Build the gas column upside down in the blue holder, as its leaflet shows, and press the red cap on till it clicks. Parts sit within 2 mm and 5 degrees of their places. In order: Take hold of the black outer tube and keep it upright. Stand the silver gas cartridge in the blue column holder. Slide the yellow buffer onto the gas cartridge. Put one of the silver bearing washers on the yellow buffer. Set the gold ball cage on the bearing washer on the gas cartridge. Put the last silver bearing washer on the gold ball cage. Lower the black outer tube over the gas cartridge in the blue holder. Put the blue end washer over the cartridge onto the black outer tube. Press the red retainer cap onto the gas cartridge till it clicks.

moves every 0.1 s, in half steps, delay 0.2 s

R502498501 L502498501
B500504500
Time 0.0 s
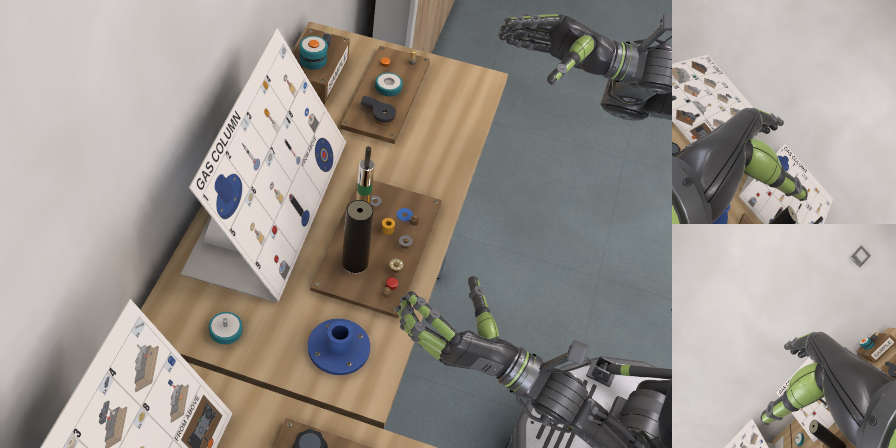C551 R585738532414494449450483585096t515488623i521606624m504606625r487607622l472604602e652805580 L549777444458483589585526545096t515512623i521394624m504394625r487393622l472396602e645845406

B499513500
B498525500
B498537500
R497498488 B498547500
B497552500
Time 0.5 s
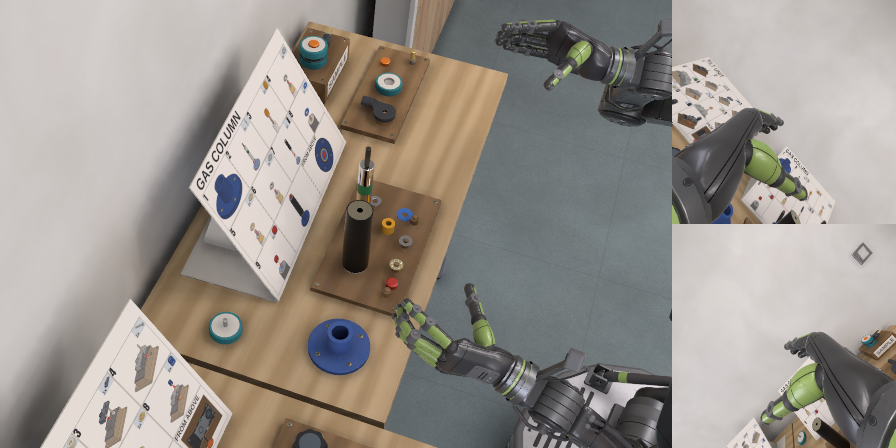C551 R582738526414493449450484585096t515488623i521606624m504606625r487607622l472604602e650805575 L546777439458483589585527545096t515512623i521394624m504394625r487393622l472396602e643845402

B497554500
B497554500
B497550500
B497543500
B498534500
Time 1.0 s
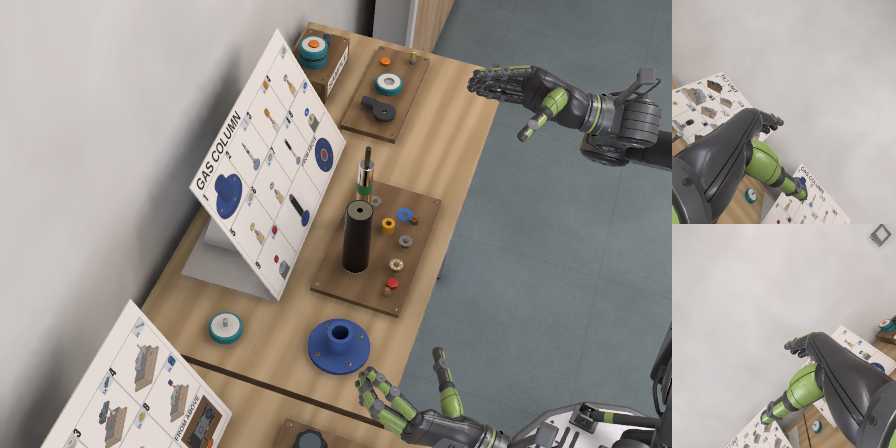C551 R568738499414494449450483585096t515488623i521606624m504606625r487607622l472604602e637805549 L532777411458483589585526545096t515512623i521394624m504394625r487393622l472396602e630845376

B499522500
B500509500
hold
hold
hold
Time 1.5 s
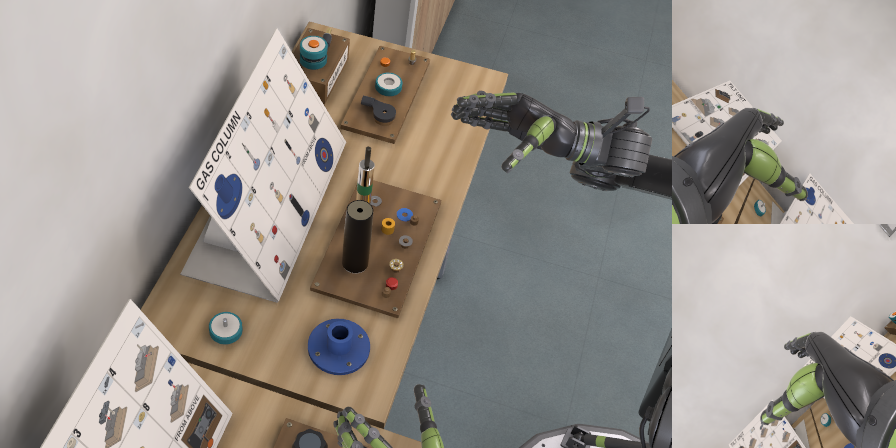C551 R562738486414494449450483585096t515488623i521606624m504606625r487607622l472604602e630805536 L526777399458482589585526545096t515512623i521394624m504394625r487393622l472396602e623845362

hold
hold
hold
hold
hold
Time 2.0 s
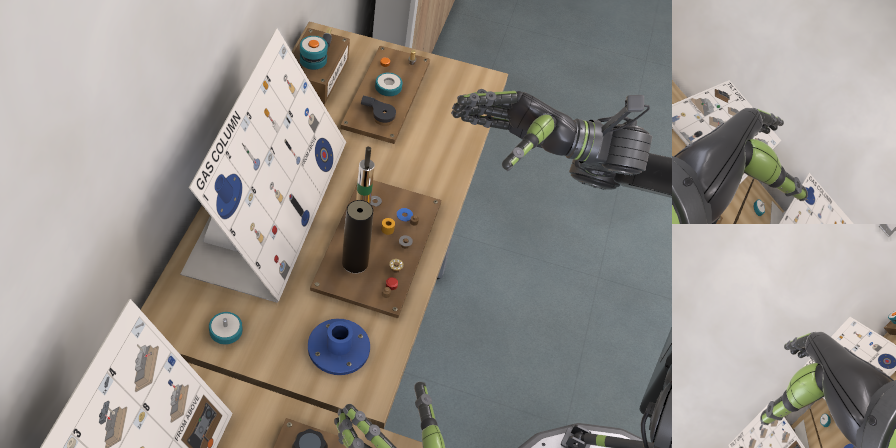C551 R562738487414494449450483585096t515488623i521606624m504606625r487607622l472604602e630805536 L527777400458483589585526545096t515512623i521394624m504394625r487393622l472396602e623845362

hold
Li501500500r500507501l500501500
Li502500500m501500500r500533498l502518507
Lm502500500r502562474l505549500
Li502500500r502556453l507563475
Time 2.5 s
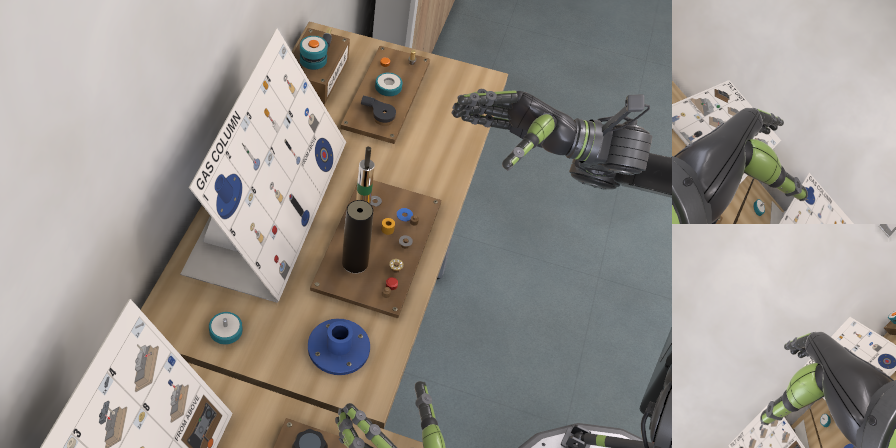C551 R563738487414494449450483585096t515488623i521606624m504606625r487607622l472604602e630805535 L527777400458483589585526545096t515512623i522395624m504394625r487397622l472397603e623845362

Lr503533451l505546453
Lr502508471l503519460
Ll500501479
Ll501500496
Lr500499496l501499496
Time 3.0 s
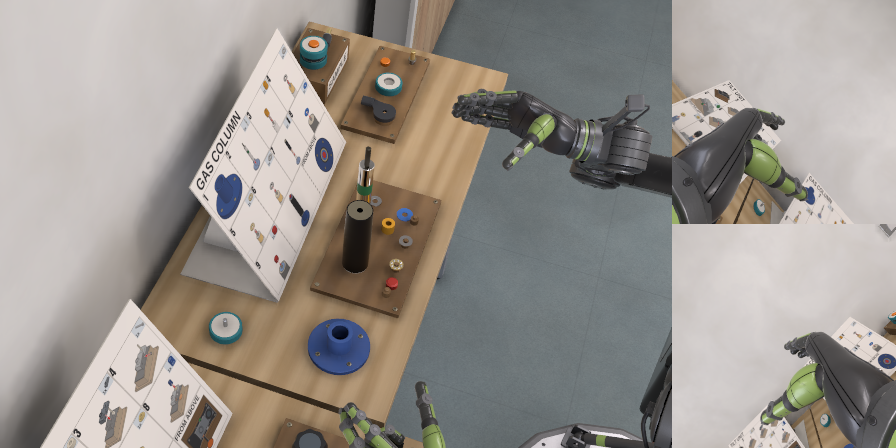C551 R563738487414494449450483585096t515488623i521606624m504606625r487607622l472604602e630805536 L527777400458483589585526545096t515512623i524395624m506394625r490460571l478462565e623845362

Ri501500500r500494501l500499500
Ri502500500m501500500r500467498l502482507 Lr500500498l500500498
Rm502500500r502438474l505451500 Lr500500499l500500499
Ri502500500m502500500r502443453l507437475 Lr500500499
Rr503467451l505454453
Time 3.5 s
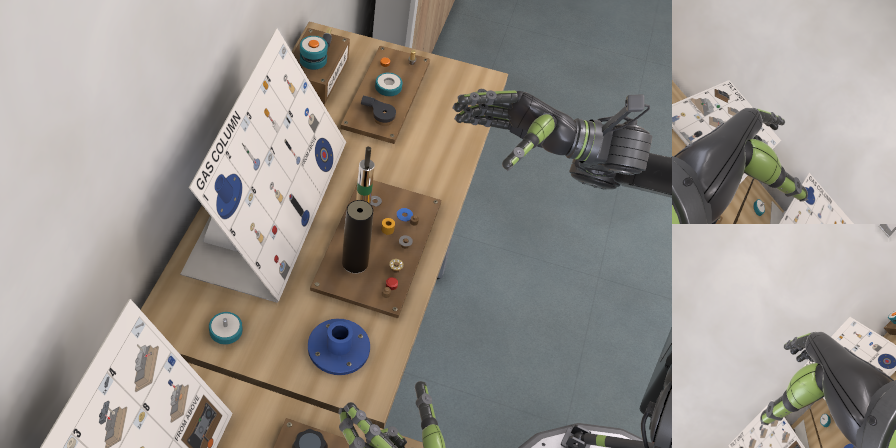C551 R563738488414494449450483585096t515488623i522605624m504606625r487587622l473595606e630805536 L527777400458483589585526545096t515512623i524395624m506394625r490460567l479461560e623845362

Rr502492470l503481460
Rr500499490l500499479
Rl501500496
R500502503t500510501i500486501m500489500r500501496l501501496 L502500504t500490501i500514501m500511500
R497508508501500498500t500512501i500485501m500488500 L501502513497502498500t500488501i500515501m500512500
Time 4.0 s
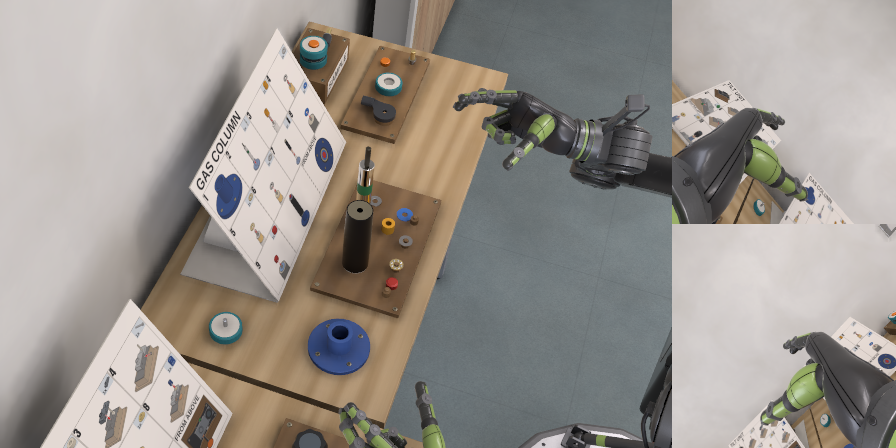C551 R563738488414494449450483585096t515488623i524605624m506606625r490540570l478538563e630805536 L527777400458483589585526545096t515512623i524395624m506394625r490460566l479461559e623845362

R493518520502500494500t500512501i500487500m500488500 L498506526494504495500t500488501m500512500
R491530533504502488500t500512500i500489500m500488500r500500499 L497512545491506496500t500495500m500505500
R486542547505502484500t500513500i500488500m500488500 L497518565488506493500t500496500i500501500
R480554557506502482500t500513500i500489500m500488500 L498522580483508490500t500485501i499507501m500507500r500500498l500499499
R477564565507502478500t500510500i500496500m500494500e557506537 L497526592479510487500t500494500i500502500m500503500r500500499l500499500
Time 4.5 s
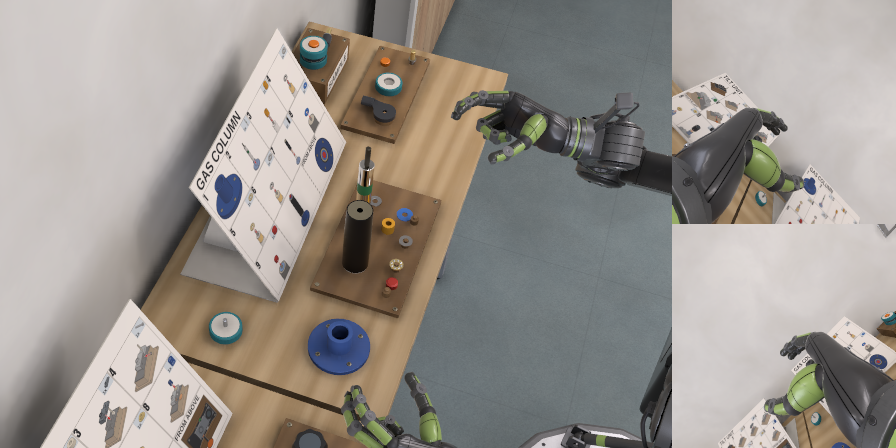C551 R560744492414501449450485585070t515504624i524586625m506590625r490540566l479539559e633807538 L526780407461489591588526541076t515499624i524410625m506407625r490460566l479461559e621845364

R478564568508502476500t500504500i500498500m500495500e556498539 L497528595479512487500t500501500i500498500m500501500r499500500l500500501
R478564568508502476500t500503500i500499500m500496500e549498531 L497528595481512486500r500500501
R477566565508502476500t500507499i499494499m500495499r500500499e544498525 L496528594481512486500
R477566565507502478500t500501500i500499500m500498500r500500499e538494523 L496526594479512487500e451492523
R477566565507502478500r500500499 L496528594479510487500e449490519
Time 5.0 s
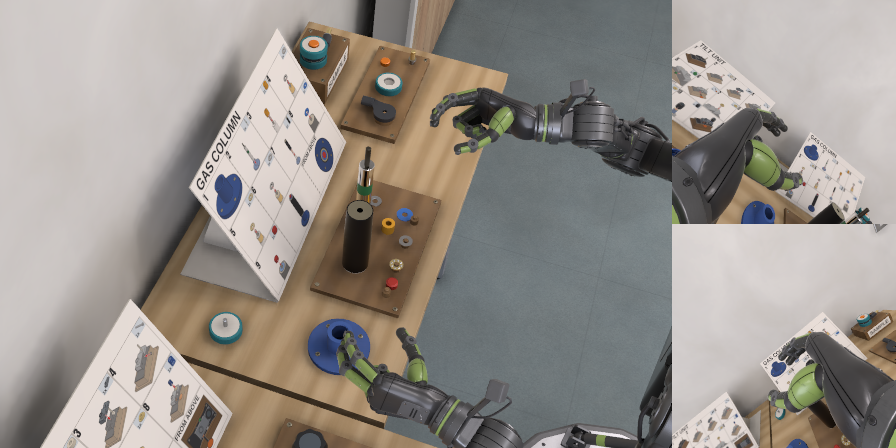C551 R554763510415523452449490585049t515515624i524578625m506579625r490540566l479539559e647808547 L525789433470510595594521528071t515496625i524410626m506409625r490460566l479461560e612847375

R477566565508502476500r500500501 L496530594479510487500
R476564564508502476500 L497528595479512487500
R476564564508504476500 L497526595479512487500e444480533
R477562562509504477500 L496526594479510487500e442476529
R476560557508502479500 L495528591481510489500e442474535
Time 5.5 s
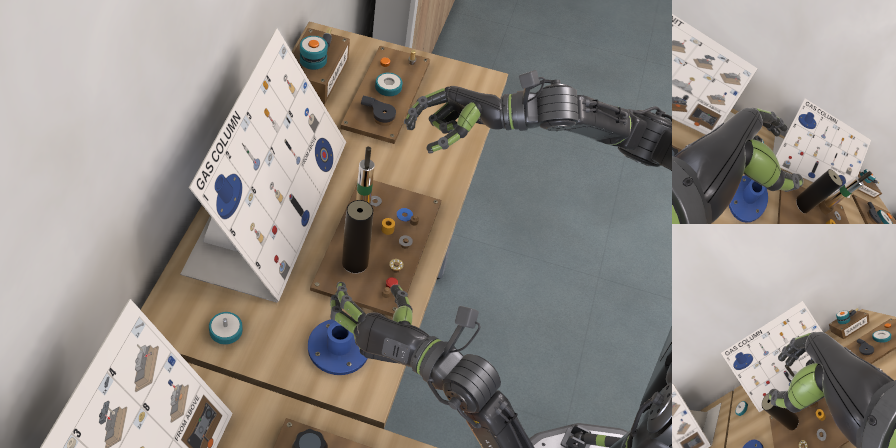C551 R546783529422544455448496585047t515516624i524577625m506578625r490540566l479539559e655806551 L524798459483531593598513514072t515497625i524409626m506409625r490460566l479461560e599845386

R475560548507502480500r500500499 L497526589481512489500e442470535
R475552534506502485500 L496526586483510490500e452470542
R475538517504502491500 L498526580485508489500e459470539
R479526502502502494500 L499524569489506492500e464472528
R486514495 L499518549492504497500e474478518
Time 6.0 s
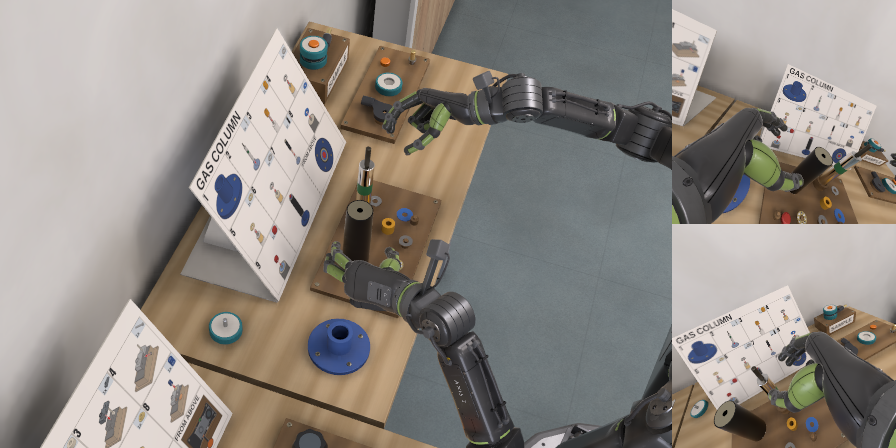C551 R539800542431560460449499586047t515516624i524577625m506578625r490540566l479539559e654804552 L523808485496549587600503503072t515497625i524409626m506409625r490460566l479461560e584837395

R493506492 L501514533497502498500e483486510
L501510518e486490502
L500504510e490494497
Le496496499
L501498498
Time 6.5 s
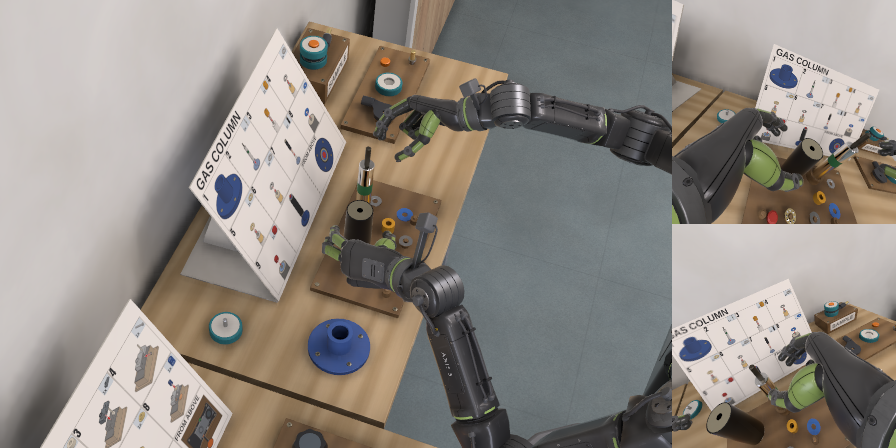C551 R536804542432562460450500587047t515516624i524577625m506578625r490540566l479539559e651805550 L522813495500553585600500501072t515497625i524409626m506409625r490460566l479461560e577832400

hold
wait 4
R502496497 L502496497
hold
R501496498 L502496497
R501496498
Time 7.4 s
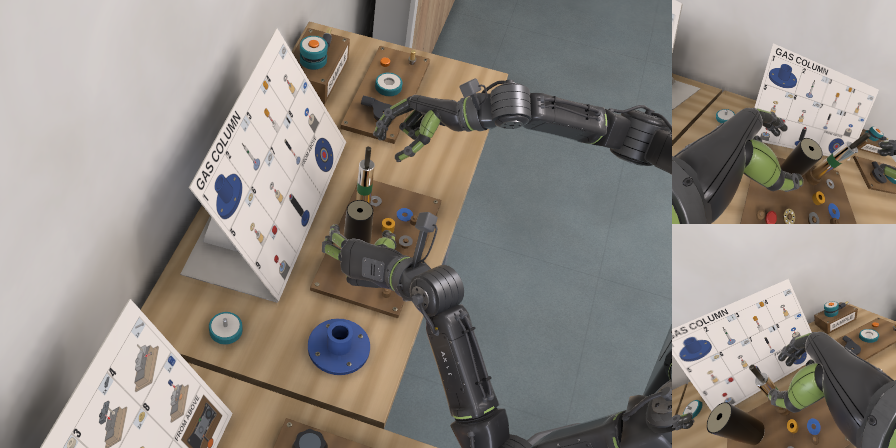C551 R537803542432562460450500587047t515516624i524577625m506578625r490540566l479539559e651805550 L522813496500553585600500500072t515497625i524409626m506409625r490460566l479461560e577832399

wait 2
L500502503
L500508510
L501516523e494494508
L498522533e488490506
L498524536e492492514
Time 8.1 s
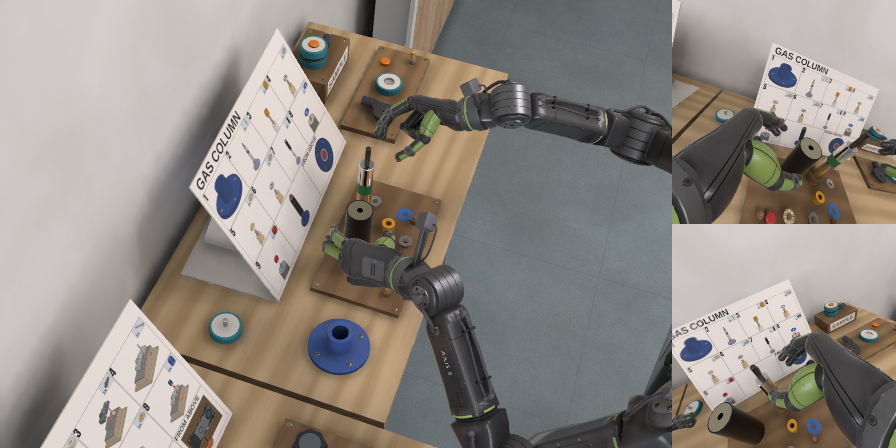C551 R537803542432562461450500587047t515516624i524577625m506578625r490540566l479539559e651805550 L522814497500553585600500500072t515497625i524409626m506409625r490460566l479461560e577832400

L501524536e494492515
L502520531e490488510
L499514524e493490510
L501508516e494492508
L503506510e492494504
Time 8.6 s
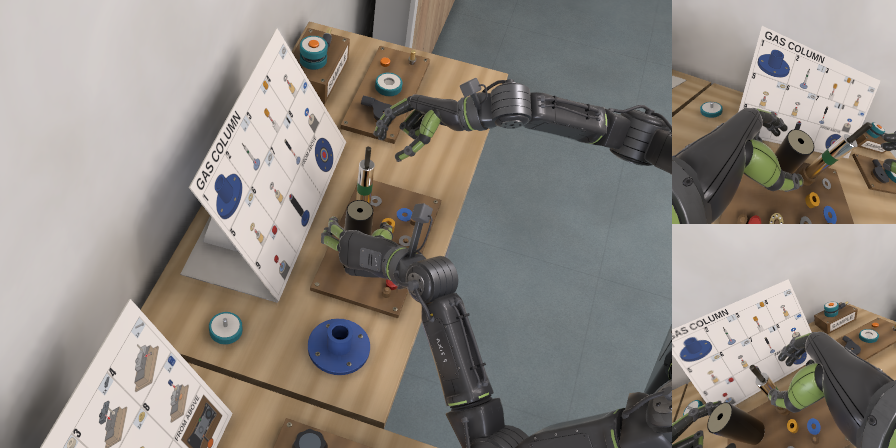C551 R537803542432562461450500587047t515516624i524577625m506578625r490540566l479539559e651805550 L522821507500553585600500500072t515497625i524409626m506409625r490460566l479461560e574829403

L500502503
hold
L501496498
hold
Lt500496500i500504500m500505500
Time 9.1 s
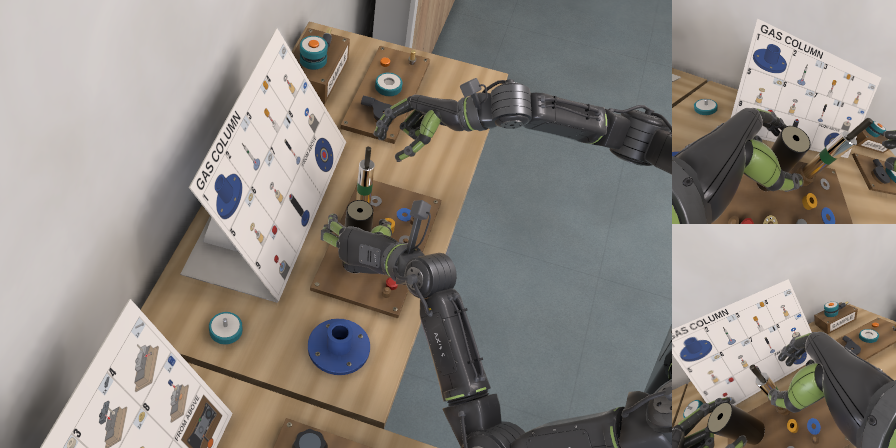C551 R537803542432562461450500587047t515516624i524577625m506578625r490540566l479539559e651805550 L522822510500553585600500501072t515497625i524409626m506409625r490460566l479461560e573828404

hold
Lt500496500i500504500
Lt500496500i500504500m500505500
Lt500496500i500504500m501505500
Lt500496500i500504500m501505500
Lt500496500i500504500m500505500
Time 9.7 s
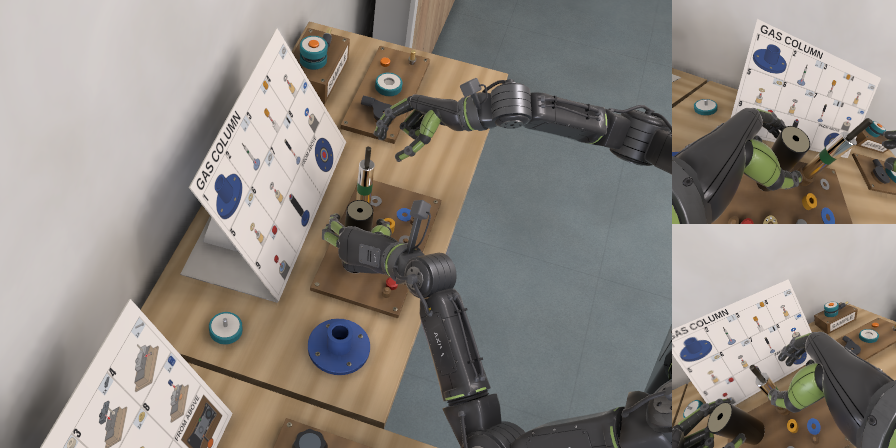C551 R537803542432562461450500587047t515516624i524577625m506578625r490540566l479539559e651805550 L522822510500553585600500501062t515492625i524415626m506416625r490460566l479461560e573828404

Lt500496500i500505500m500505500
Lt500496500i500505500m500505500
Lt500496500i500505500m500505500
Lt500496500i500505500m500505500
Lt500496500i500506500m500500499
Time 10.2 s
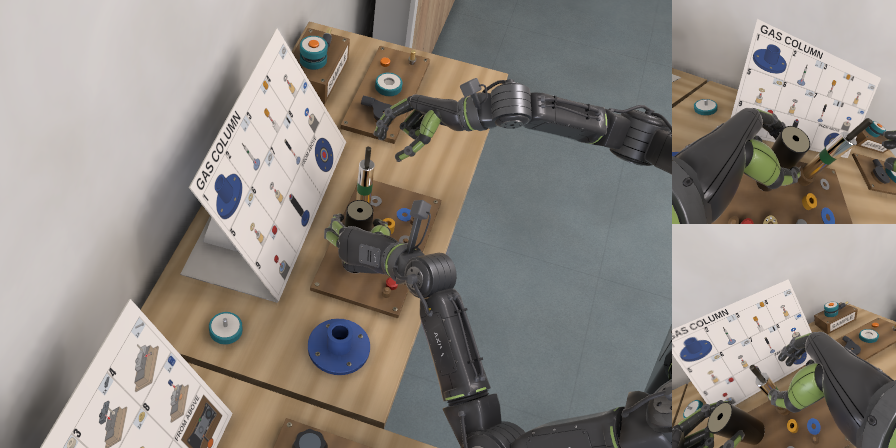C551 R537803542432562461450500587047t515516624i524577625m506578625r490540566l479539559e651805550 L522822510500553585600500501049t515486625i524421626m506423626r490460566l479461560e573828404

Lt500501500i500506500
Li500506500
Lt500491499i500505499m500506499r500500499l500500499
Lt501478496i499508498m499511498r500500497l500500497
L501496498t502468492i498512496m499515496l501500497
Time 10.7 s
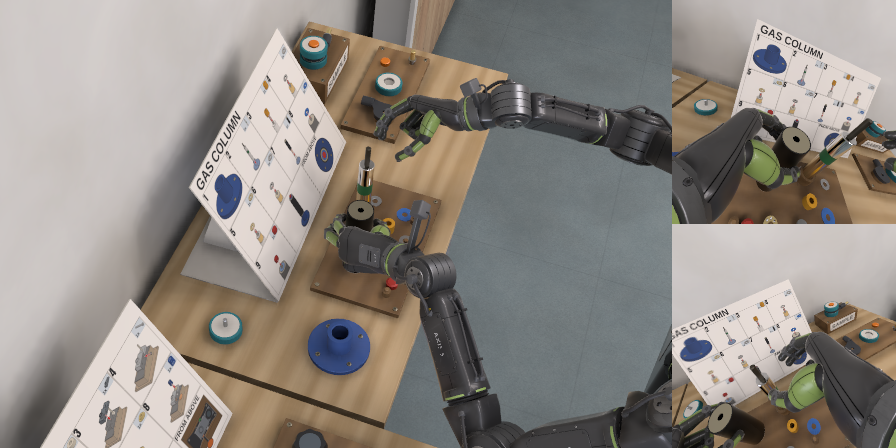C551 R537803542432562461450500587047t515516624i524577625m506578625r490540566l479539559e651805550 L522822510500553585600500501046t515486625i524428626m506423625r490460566l479461560e573828404

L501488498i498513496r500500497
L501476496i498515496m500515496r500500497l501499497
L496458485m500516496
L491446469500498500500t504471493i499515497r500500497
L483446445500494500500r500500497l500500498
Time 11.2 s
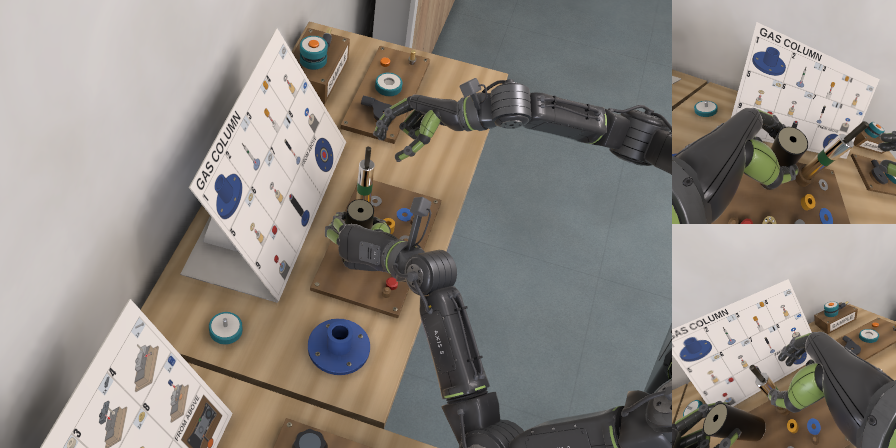C551 R537803542432562461450500587047t515516624i524577625m506578625r490540566l479539559e651805550 L522820509500553585600500500041t514482624i523428625m506425625r490460562l479460556e573828404

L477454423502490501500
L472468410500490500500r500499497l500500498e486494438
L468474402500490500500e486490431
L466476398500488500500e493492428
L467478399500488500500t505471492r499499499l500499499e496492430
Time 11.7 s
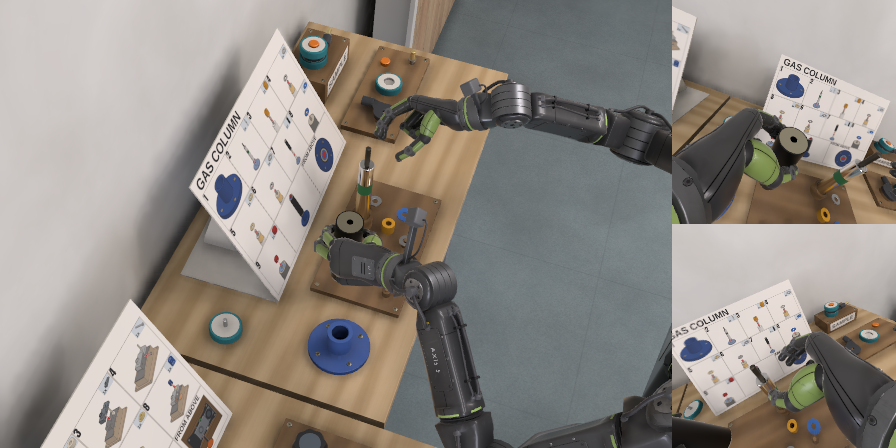C551 R537803542432561460450500587047t515516624i524577625m506578625r490540566l479539559e651805550 L515809491493553584600500508040t514482624i524428625m506425625r491459558l479460553e569825395

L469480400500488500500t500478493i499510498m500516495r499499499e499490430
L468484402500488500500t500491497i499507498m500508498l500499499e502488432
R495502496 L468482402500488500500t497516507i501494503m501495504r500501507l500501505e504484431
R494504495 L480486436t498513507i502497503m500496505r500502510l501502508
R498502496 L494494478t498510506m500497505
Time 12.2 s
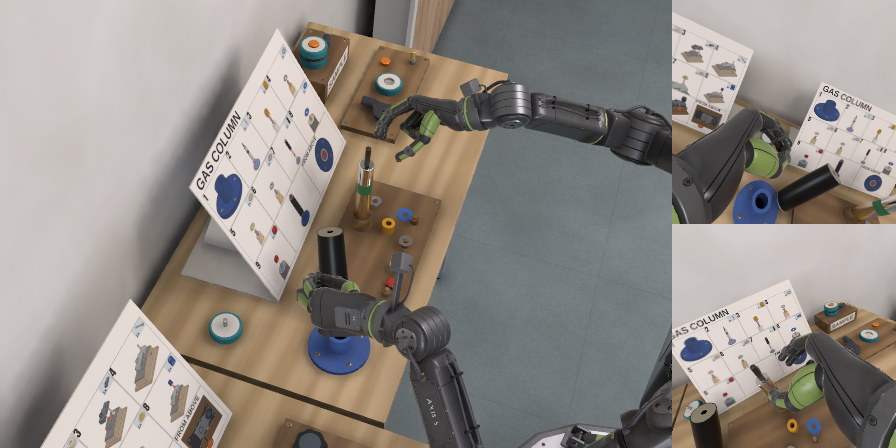C551 R536803541432562461450500587047t515516624i524577625m506578625r490540566l479539559e651805550 L506803463483553583598500520000t517453618i522444622m506445620r490458556l478459552e568823375

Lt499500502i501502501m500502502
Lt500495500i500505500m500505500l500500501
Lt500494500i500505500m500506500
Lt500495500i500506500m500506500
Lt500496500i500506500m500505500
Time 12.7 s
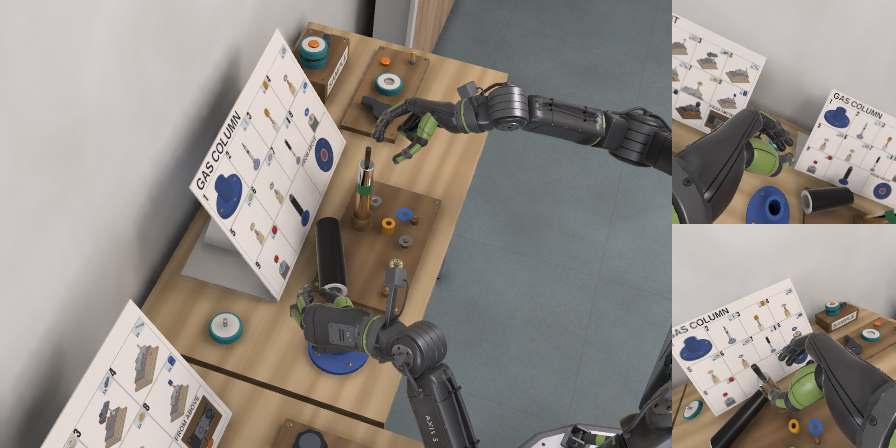C551 R536804541432562461450500587047t515516624i524577625m506578625r490540566l479539559e650805550 L504802458482553583598500521007t515464625i524442626m506442626r490460566l479461559e568821369

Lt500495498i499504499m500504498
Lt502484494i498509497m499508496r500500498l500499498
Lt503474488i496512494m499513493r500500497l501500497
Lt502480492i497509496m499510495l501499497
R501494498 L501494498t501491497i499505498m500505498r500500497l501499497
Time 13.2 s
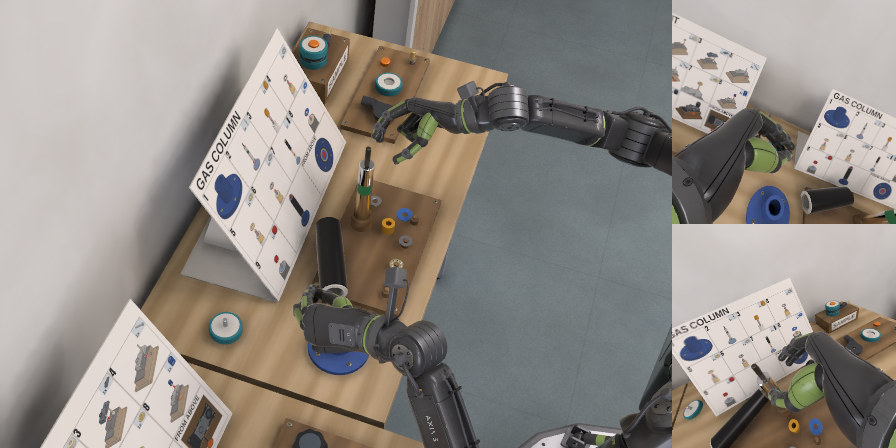C551 R536804541432562461450500587047t515516624i524577625m506578625r490540566l479539559e650805550 L504802458482553583598500521000t515456623i524449625m506449624r490460565l479461559e568821369

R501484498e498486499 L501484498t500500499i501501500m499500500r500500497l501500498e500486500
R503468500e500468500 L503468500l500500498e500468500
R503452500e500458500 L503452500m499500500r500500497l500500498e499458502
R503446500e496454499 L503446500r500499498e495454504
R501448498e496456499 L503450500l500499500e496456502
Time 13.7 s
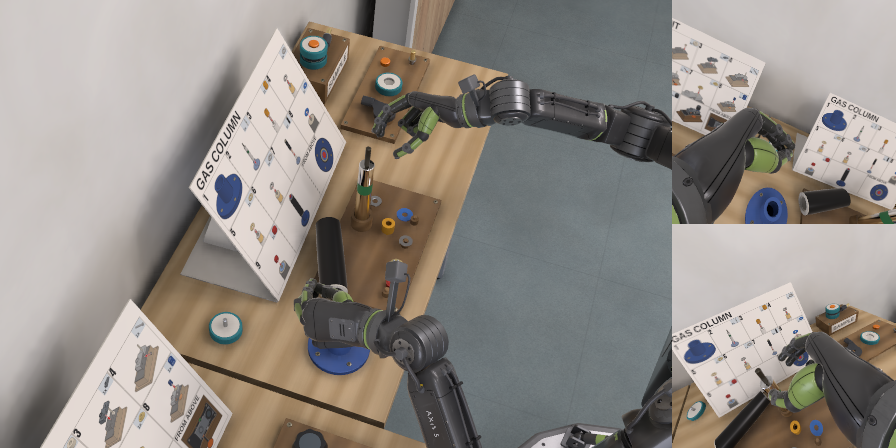C551 R536799541432562461450500587047t515516624i524577625m506578625r490540566l479539559e650802550 L504797458482553583598500521000t515457623i524448626m506449625r490460561l479460555e568818369

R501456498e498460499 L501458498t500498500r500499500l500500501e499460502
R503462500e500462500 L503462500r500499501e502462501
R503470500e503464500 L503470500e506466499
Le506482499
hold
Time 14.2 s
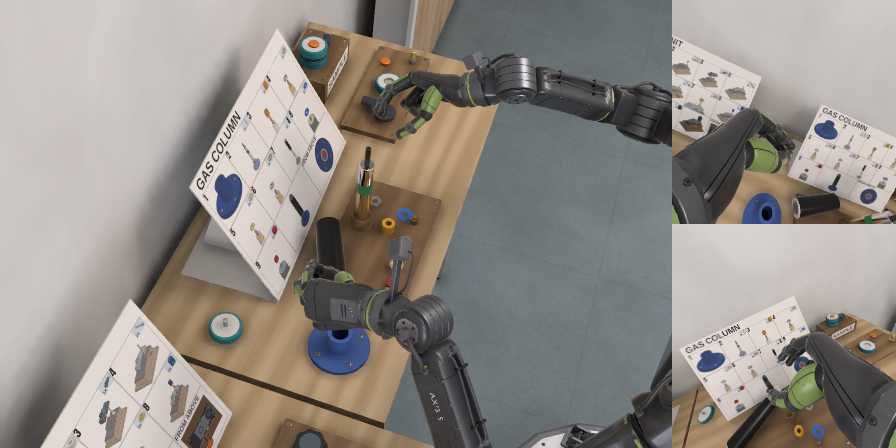C551 R536787541432562461450500587047t515516624i524577625m506578625r490540566l479539559e650790550 L504785458482553583598500521000t515457623i524448626m505449625r490459560l478460555e568806369

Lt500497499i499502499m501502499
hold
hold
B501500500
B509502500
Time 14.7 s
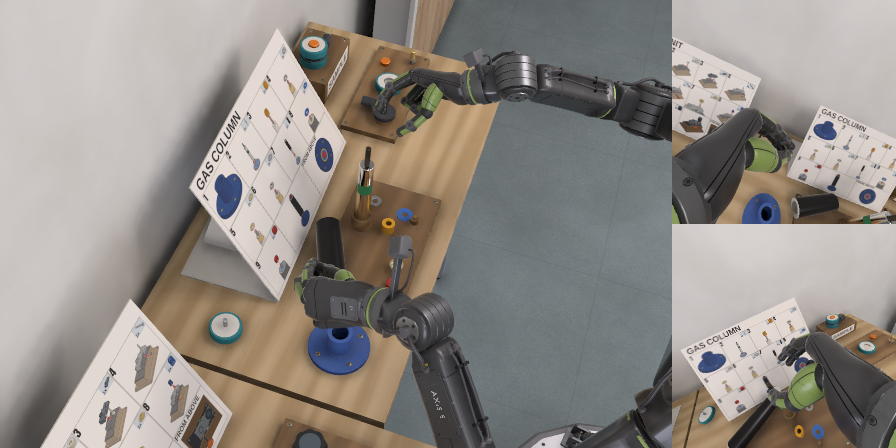C551 R536787541432562461450500587047t515516624i524577625m506578625r490540566l479539559e650788550 L504785458482553583598500521000t515457623i524448625m506449625r490459560l478460555e569804369

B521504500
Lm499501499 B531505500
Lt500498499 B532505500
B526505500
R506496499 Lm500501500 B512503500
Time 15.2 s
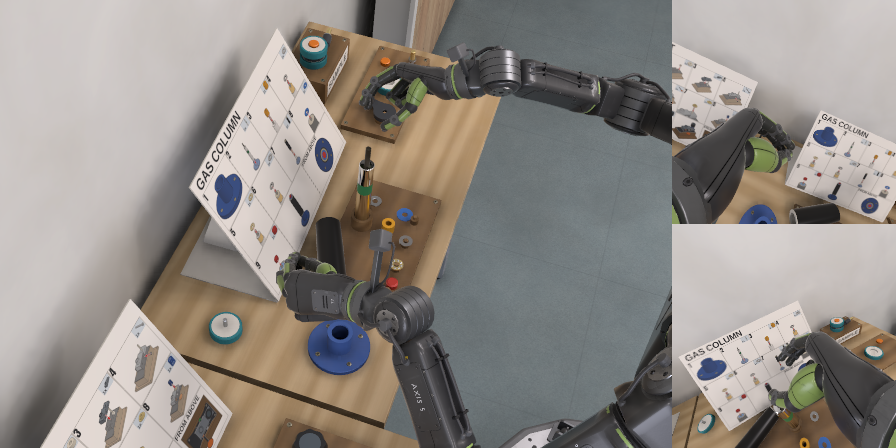C551 R527786544432561461450500587047t515516624i524577625m506578625r490540566l479539559e643788552 L495784461482553583598500521000t515457623i524448625m506449625r490459560l478460555e561804372

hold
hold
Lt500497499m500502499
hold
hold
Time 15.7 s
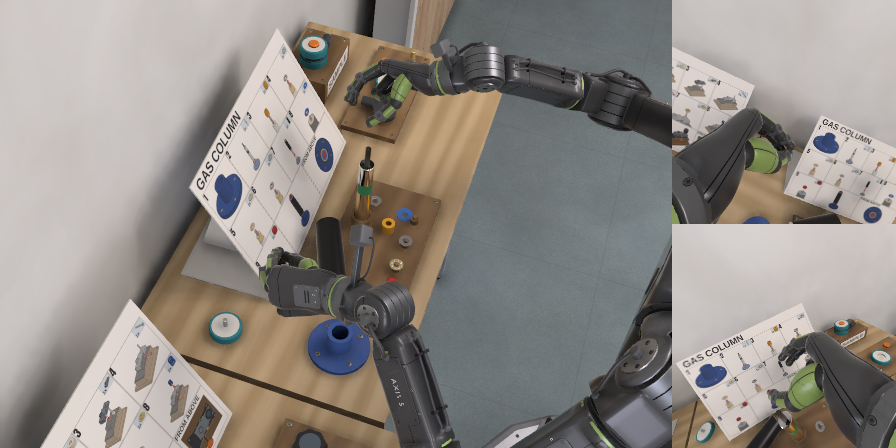C551 R523785545431561461450499587047t515516624i524577625m506578625r490540566l479539559e637788555 L491784462482553583598501521000t515457623i524448625m506449625r490459560l478460555e555804373

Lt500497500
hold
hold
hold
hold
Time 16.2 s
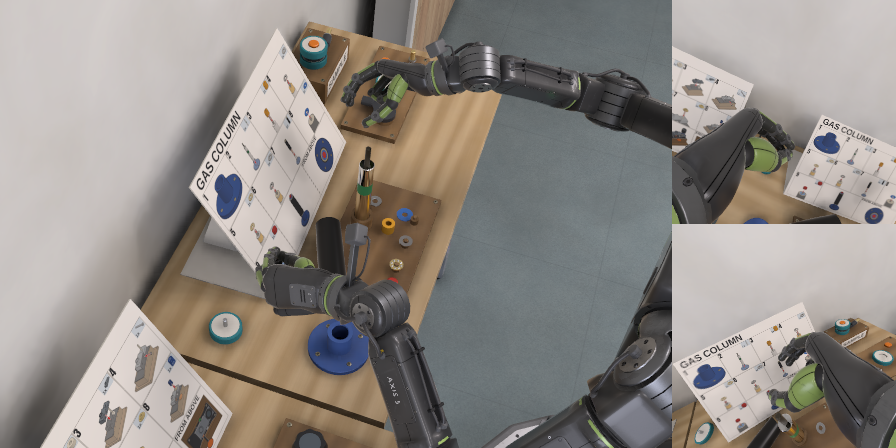C551 R521787546432562460450500587047t515516624i524577625m506578625r490540566l479539559e636788555 L489785463482553583598500521000t515457624i524448625m506449625r490459560l478460555e555804373

Lt500502500i500495501m501499500
Lt499518503i502485503m501487503r500503511l501502503
Lt499531504i501462503m500466505r499497537l502504523
Lt500550499i498460500m498456502r497462559l499486547
Li498468498m497461499r496440550l492450549
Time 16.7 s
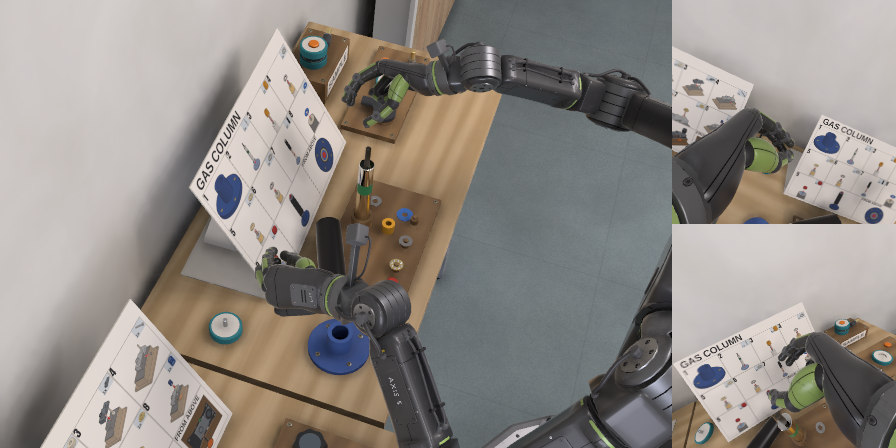C551 R521787546432562461450500587047t515516624i524577625m506578625r490540566l479539559e636788555 L490785463482553583598500521009t515465626i525439627m507443627r491461566l479461557e555804373

Lt501525496i496484497r497439525l490437528
Lt500511497i498487496m499488497r501469504l494451503
Li498490497m500493498r501487498l500479494
Lt500494500i499501499m500501498r501501499l501502501
R507504498 L504502505498502499500t500486501i500513500m500510499r501508499
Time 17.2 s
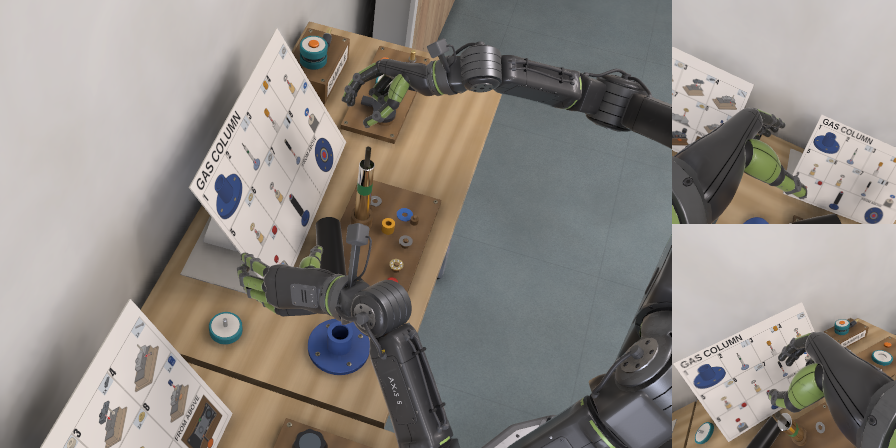C551 R522787546432562461450500587047t515516624i524577625m506578625r490540566l479539559e636788555 L490785463482553583598500521096t515511624i521398625m504397626r487399623l471403606e555804373

R514512495 L505506511494502498500m500511500r500511499
R526526492 L508514523486504495500t500494500i500505500m500510500r500504500
R539538491 L511522533482506491500t500498500i500501500r500503500
R547548490 L514532545475508489500
R549552487 L515538553471510486500
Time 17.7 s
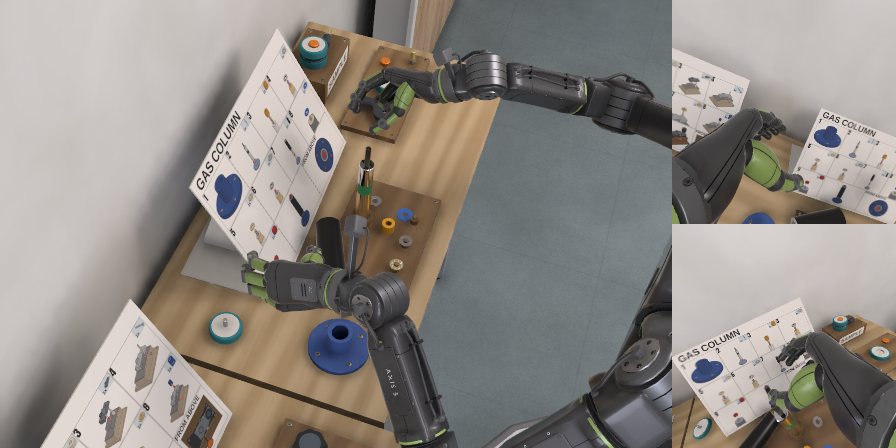C551 R524790545432562461450500587047t515516624i524577625m506578625r490540566l479539559e639790555 L490787465485558580598499519075t515498624i521409625m504406625r488407621l472407608e553803376

R543544489 L516540556469510485500i500501500
R530532492 L517542555468510486500
R518518493 L517542555468510486500
R511510495 L516542556468510486500
L516542556469510488500
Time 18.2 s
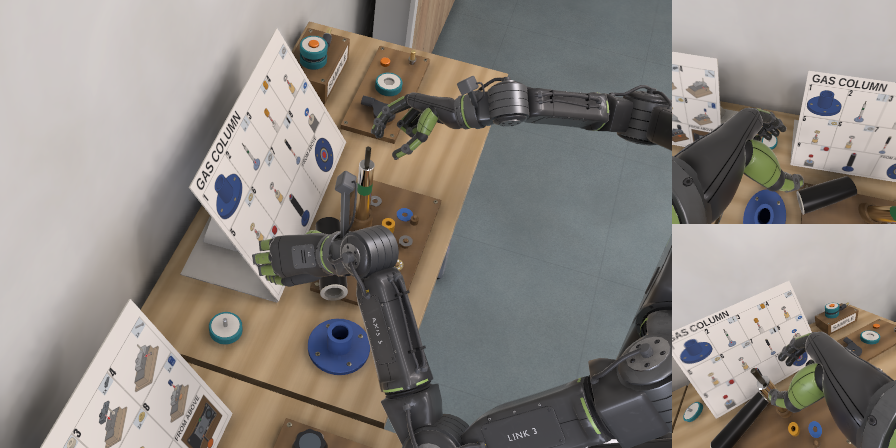C551 R536803542432562461450500587047t515516624i524577625m506578625r490540566l479539559e652796555 L495800480501580560599490512073t515498624i521409625m504409625r488409622l472407608e547798391

R504498498 L516542556471510486500
L516544556469510485500
L516546556468510486500
L516546556469510488500
L517546555469510488500
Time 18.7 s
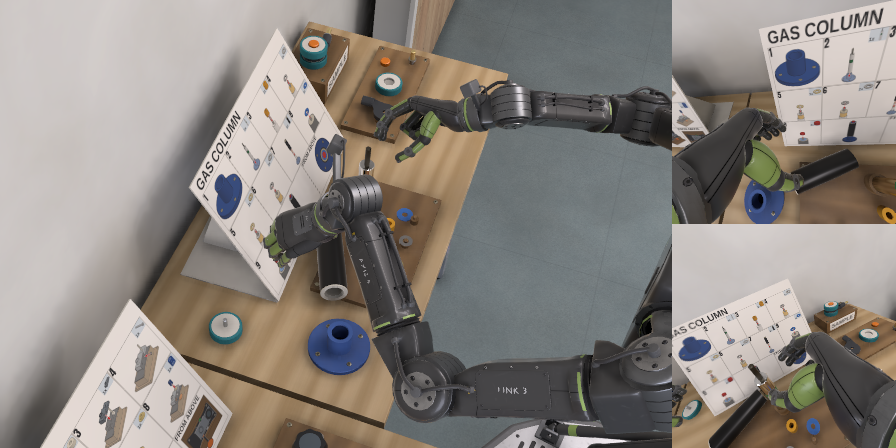C551 R537804542432562461450500587047t515516624i524577625m506578625r490540566l479539559e654797555 L499814495519593533597478507073t515498624i521409625m504409625r488409622l472407608e545791413

L517542547474510488500
L516540539477508491500e526444583
L514540532480506493500e531438580
L513538522486504495500e537450572
L512534511492502497500e535466558
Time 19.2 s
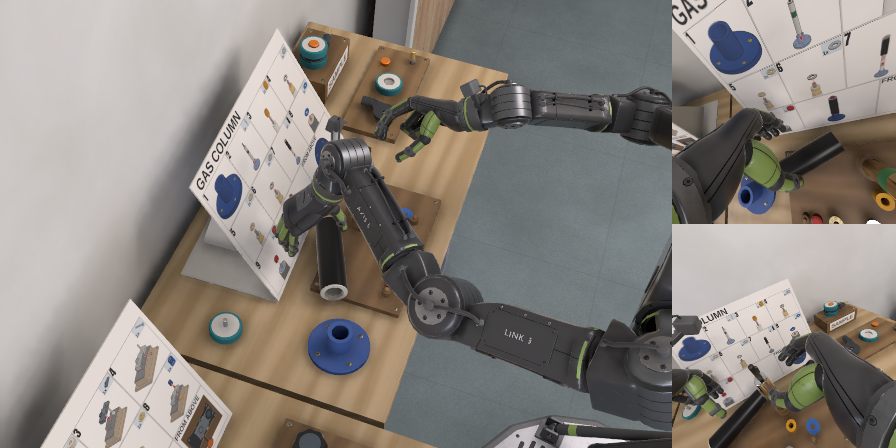C551 R537804542432562461450500587047t515516624i524577625m506578625r490540566l479539559e654797555 L504827508532595506595468505073t515498624i521409625m504409625r488409622l472407608e550778437

L509522501496500499500
L505510496
hold
hold
hold
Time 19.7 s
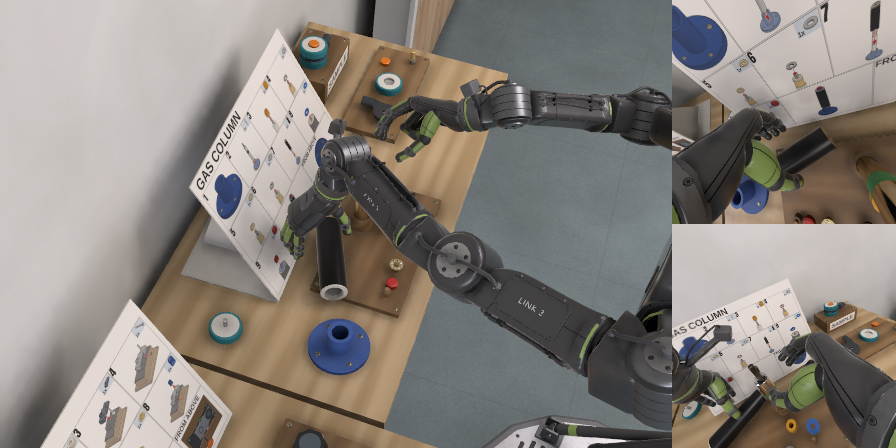C551 R537804542432562461450500587047t515516624i524577625m506578625r490540566l479539559e654797555 L506834511534594500594466505073t515498624i521409625m504409625r488409622l472408608e557770449

hold
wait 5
L503498492
hold
hold
L505496496
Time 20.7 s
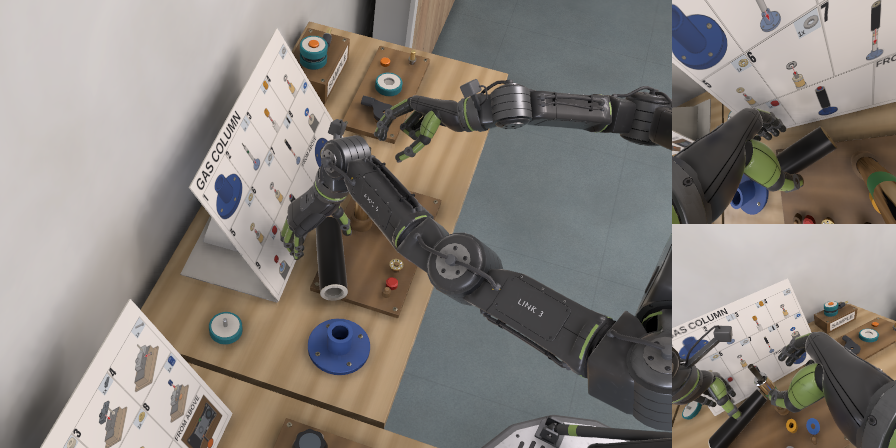C551 R537804542432562461450500587047t515516624i524577625m506578625r490540566l479539559e654797555 L506834511534594500594466505073t515498624i521409625m504409625r488409622l472408608e556771448

hold
hold
L505504494
L505512494
L509524494
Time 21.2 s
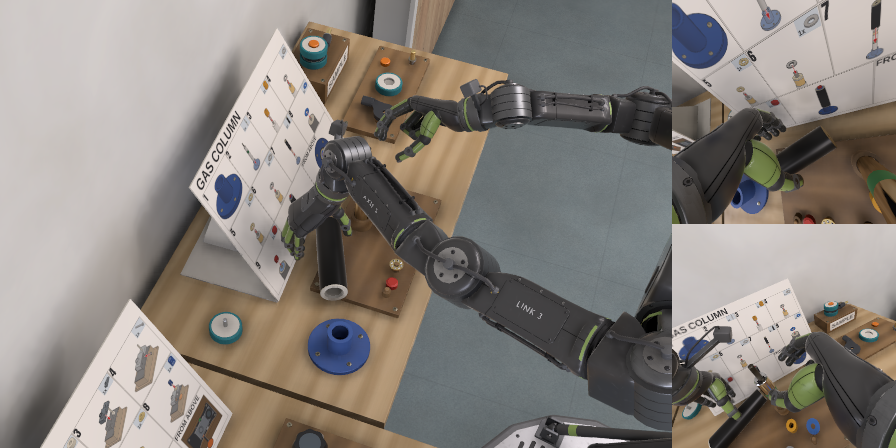C551 R537804542432562461450500587047t515516624i524577625m506578625r490540566l479539559e654797555 L506834511534594500594466505073t515498624i521409625m504409625r488409622l472408608e556772448

L512534497e506510499
L514536495e503508500
L509528494e507506500
L511520495e505504504
L508514496e508502503
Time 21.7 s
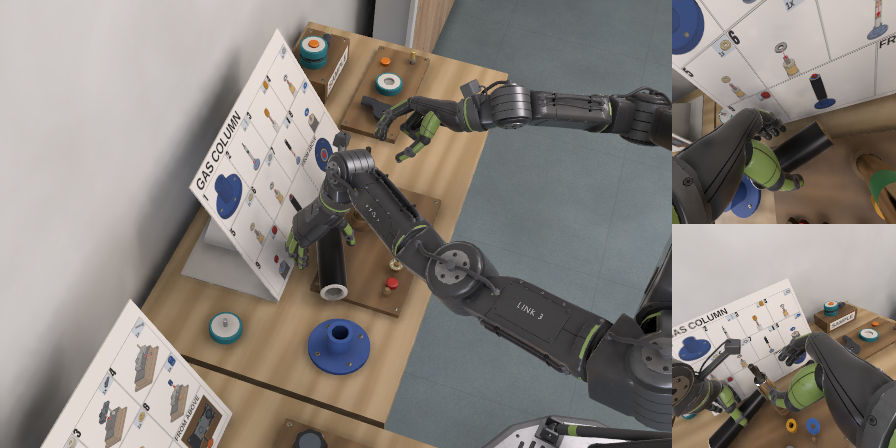C551 R537804542432562461450500587047t515516624i524577625m506578625r490540566l479539559e653797555 L508842511534594499594466505073t515498624i521409625m504409625r488409622l472408608e556775447

L505504496e505500504
Le504498501
hold
L501496496
hold
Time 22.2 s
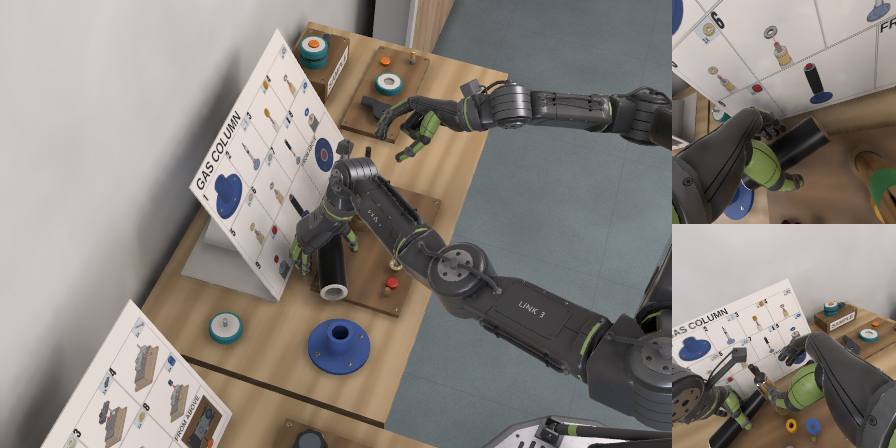C551 R537804542432562461450500587047t515516624i524577625m506578625r490540566l479539559e654797555 L510845511534594500594466506073t515498624i521409625m504409625r488409622l472408608e557776447

hold
Lt500496500i500504500m500504500r500503500l501503501
Lt500495500i500506500m500505500r500505500l501505501
Li500506500m500505500
Lt500495500i500506500m500505500r500505500l500505500
Lt500495500i500506500m500505500r500505500l499505500
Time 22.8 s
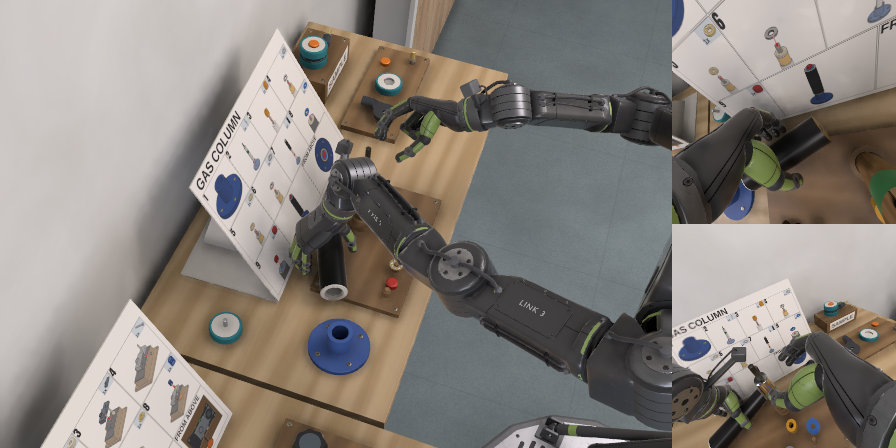C551 R537804542432562461450500587047t515516624i524577625m506578625r490540566l479539559e654797554 L510845511534594500594466506068t515495624i521412625m504412625r488411622l473410609e557775448

Li500505500m500505500r500505500
Lt500496500i500505500m500505500r500505500l500505500
Lt500496500i500505500m500505500r500505500l500505500
Lt500496500i500505500m500505500r500505500l500505500
Lt500496500i500505500m500505500r500505500l500505500
